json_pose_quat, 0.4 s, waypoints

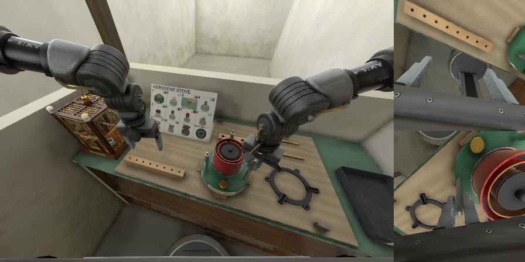R 386 -210 212, 0 0 -100, 64 77 0, 15. L 440 189 260, 0 0 -100, -8 -100 0, 97. Base. Head 0 45. Camera 131 0 652, 70 0 -71, 0 -100 0
{"right": {"position": [0.386, -0.210, 0.212], "rotation": [0.001, 0.338, 0.941, -0.001], "gripper": 0.015}, "left": {"position": [0.440, 0.189, 0.260], "rotation": [0.001, 0.999, -0.041, -0.001], "gripper": 0.097}, "base": [0.000, 0.000, 0.000], "head": [-0.002, 0.789]}

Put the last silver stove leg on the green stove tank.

{"right": {"position": [0.385, -0.209, 0.199], "rotation": [-0.004, 0.338, 0.941, 0.001], "gripper": 0.000}}
